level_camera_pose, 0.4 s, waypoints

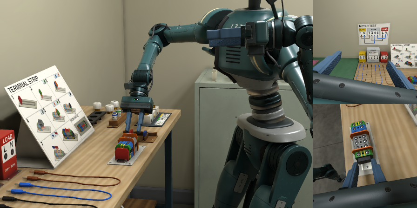R -92 534 1779, -14 77 -62, -98 0 22, 30. L 128 145 1194, -99 7 13, 14 26 96, 110. Base. Camera 602, 0 24 97, 100 2 0
R477633695486577438402500522030 L532536549401507513514526596110 B500500500

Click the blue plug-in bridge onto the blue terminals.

R484630711486575435402501522026
